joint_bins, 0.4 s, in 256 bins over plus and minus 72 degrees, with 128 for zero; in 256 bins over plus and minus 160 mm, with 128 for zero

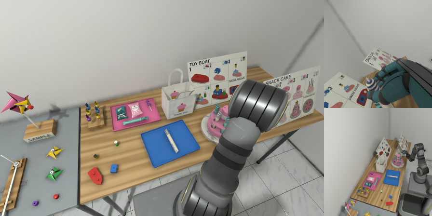R joints 48 27 -11 136 -6 -67 90, 349 -386 238, 95 -27 -17, -27 -96 3, 16, tips 12 25 105, 18 53 105, 3 54 106. Torso joints 563. Base. Camera 13 132 773, 63 -22 -75, -33 -94 0

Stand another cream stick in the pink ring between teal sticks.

128 124 128 130 126 137 130 3 128 128 128 128 128 128 128 128 128 128 128 128 128
